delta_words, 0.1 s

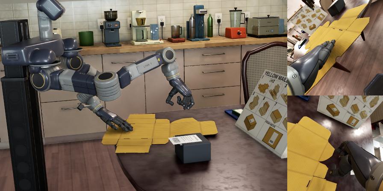R 129 471 1647, -29 95 6, 93 30 -19, 27, tips 16 18 106, 16 76 108, 6 44 74, -10 40 66, -21 39 60. L -182 642 1821, 12 99 -6, -90 14 40, 30, tips 56 -104 75, 27 -143 97, 4 -154 102, -18 -145 97, -39 -121 88. Base. Camera 1368, -1 24 97, 100 4 0

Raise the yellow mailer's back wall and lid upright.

R right 47 down 33 near 2 cw 1 open 1t500500500i500500500m500500500r500500500l500500500 L left 1 down 7 away 2 tipaway 1 tipleft 3 close 15t500500500i500500500m500515514r500501501l499498497 B500500500
